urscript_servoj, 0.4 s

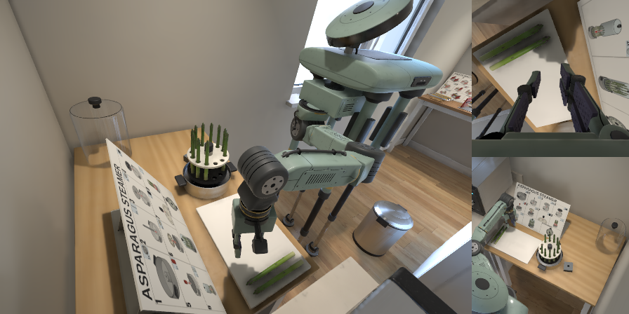R joints -71 104 82 72 -102 -105 108, 711 327 948, -6 -2 -100, 93 -37 -5, 32. Torso joints 604. Base. Camera 925 543 1423, -45 -67 -59, -87 47 12
servoj([-1.2373, 1.8151, 1.4329, 1.2607, -1.7852, -1.8319, 1.8869])
rq_move(187)
set_torso([0.604])
set_base([0.000, 0.000, 0.0000])

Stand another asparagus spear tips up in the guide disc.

servoj([-1.2571, 1.7817, 1.4569, 1.2179, -1.7435, -1.8068, 2.7445])
